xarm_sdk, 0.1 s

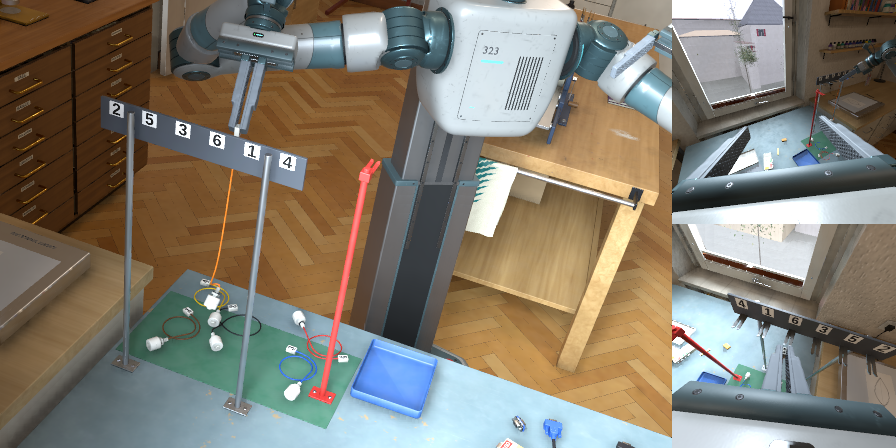R 406 -630 1310, 66 -27 -71, -38 -93 0, 7. L 472 81 1435, 44 -82 -36, -86 -51 11, 128. Camera 1600 -868 1895, -80 29 -53, 25 96 15
right.set_servo_cartesian([406.2, -629.8, 1309.7, -179.9, -45.0, -22.3])
right.set_gripper_position(45)
left.set_servo_cartesian([471.8, 81.4, 1434.9, 163.4, -67.7, -43.9])
left.set_gripper_position(850)

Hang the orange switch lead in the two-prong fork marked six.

right.set_servo_cartesian([413.3, -634.4, 1307.8, -179.9, -45.0, -22.3])
right.set_gripper_position(0)
left.set_servo_cartesian([471.9, 81.3, 1434.8, 163.3, -67.8, -43.9])
